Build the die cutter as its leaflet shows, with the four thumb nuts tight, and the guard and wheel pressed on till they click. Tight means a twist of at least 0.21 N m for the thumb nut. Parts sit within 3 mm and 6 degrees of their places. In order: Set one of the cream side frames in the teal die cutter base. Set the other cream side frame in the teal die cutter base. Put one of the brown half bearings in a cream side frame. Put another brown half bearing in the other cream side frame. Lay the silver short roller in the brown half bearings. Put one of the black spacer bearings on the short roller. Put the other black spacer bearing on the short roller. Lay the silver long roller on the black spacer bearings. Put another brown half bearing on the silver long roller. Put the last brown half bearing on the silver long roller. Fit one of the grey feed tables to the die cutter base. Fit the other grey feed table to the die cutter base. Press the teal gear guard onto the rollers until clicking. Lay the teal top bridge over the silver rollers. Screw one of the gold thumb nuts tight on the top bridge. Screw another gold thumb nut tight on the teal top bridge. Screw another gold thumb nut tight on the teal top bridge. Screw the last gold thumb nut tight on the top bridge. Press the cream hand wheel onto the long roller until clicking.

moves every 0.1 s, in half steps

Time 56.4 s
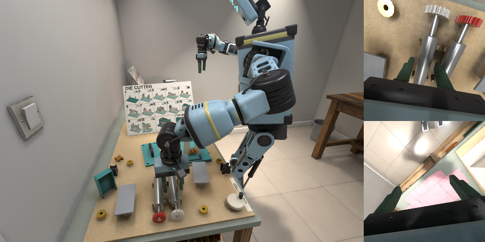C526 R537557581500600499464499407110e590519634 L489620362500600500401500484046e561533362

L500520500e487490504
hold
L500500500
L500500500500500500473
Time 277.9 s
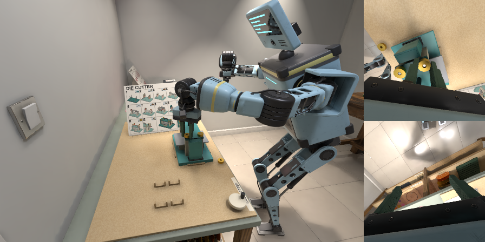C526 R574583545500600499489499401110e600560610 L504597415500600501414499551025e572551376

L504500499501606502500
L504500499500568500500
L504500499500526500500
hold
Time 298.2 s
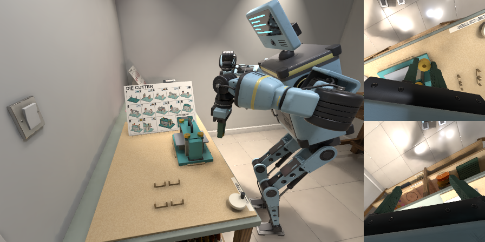C526 R575583545500600499489499401110e600560610 L539591409499600500463500407027e596543354

L465454557500398500500e450468543
L460472567502398499500e446470550
L457486572502398499500e444472557
L457496572500398500500
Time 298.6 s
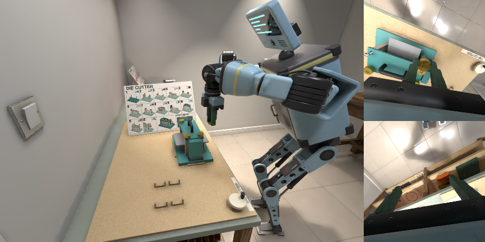C526 R574583545500600499489499401110e600560610 L530585424500600500540500408027e585536364

L458500574500398500500
L456500574500398500500e455482564
L455500572500396500500e457480570
L457500572501398502500e461484571
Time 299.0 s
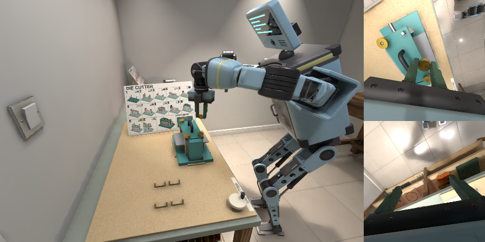C526 R574583545500600499489499401110e600560610 L521585440500600500593500463027e573532380

L459504569501402502500e467488569
L464512561500410500500
L474524546500436500500
L487538525501466502500
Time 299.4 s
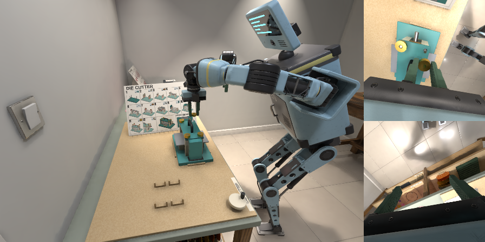C526 R574583545500600499489499401110e600560610 L514589452500600500598500519027e566531394

L494526508501486502500
hold
hold
hold
L499500504500494500500
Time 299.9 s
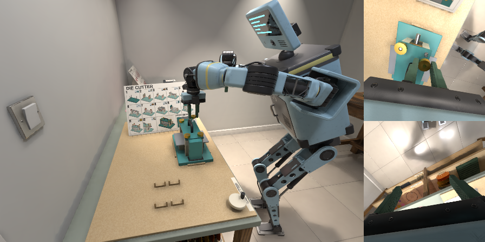C526 R575583545500600499489499401110e600560610 L514592452500600500597500523027e566533395

L499504511500484500500
L500506515500480500500
L500504515500480500500
L499502511500484500500
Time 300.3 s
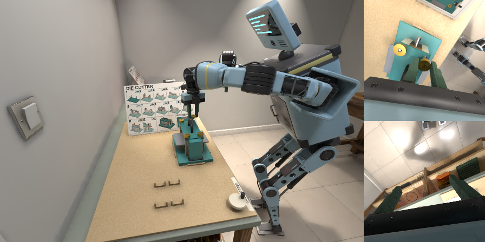C526 R574583545500600499489499401110e600560610 L513592455500600500593500536027e565533397

L499502504
L500504500500498500500
hold
L500502500
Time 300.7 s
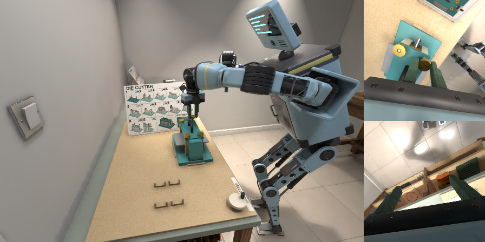C526 R574583545500600499489499401110e600560610 L513593456500600500592500539027e565533397

L500502500
L500502500
L500504500
hold
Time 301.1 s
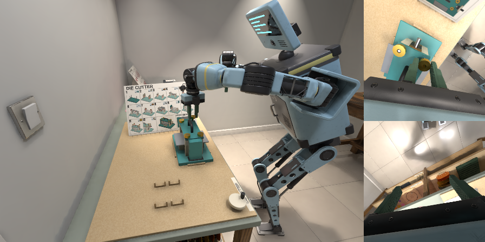C526 R574583545500600499489499401110e600560610 L513594456500600500592500539027e565534397

L500502500
L500502500
L500504500
hold
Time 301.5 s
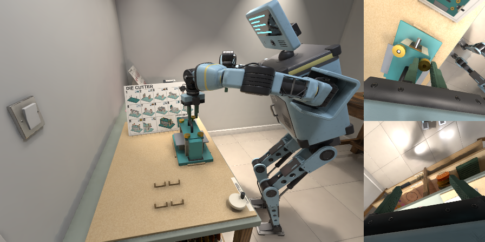C526 R575583545500600499489499401110e600560610 L513594456500600500592500539027e565534397

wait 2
L500500500
L500502500
L500504500
hold
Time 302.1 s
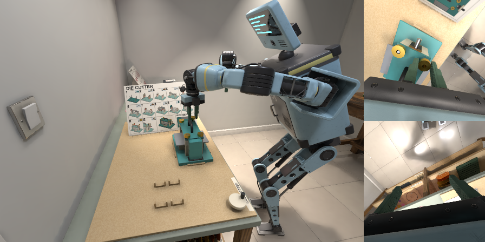C526 R575583545500600499489499401110e600560610 L513595456500600500592500539027e564534397

L500502500
L500502500
L500502500
L500502500
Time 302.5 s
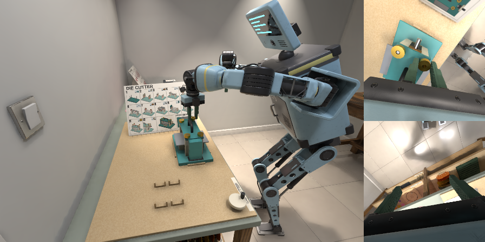C526 R574583545500600499489499401110e600560610 L513595456500600500592500539027e564535397

hold
hold
hold
L500502500500546500500
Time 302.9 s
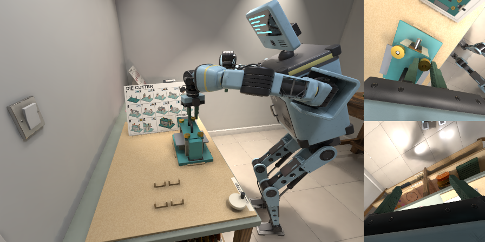C526 R575583545500600499489499401110e600560610 L513596456500600500594500534027e564535397

L500504500500592500500
L500504500499606498500e498508501
L502502499499608498500
L502502499500608500500
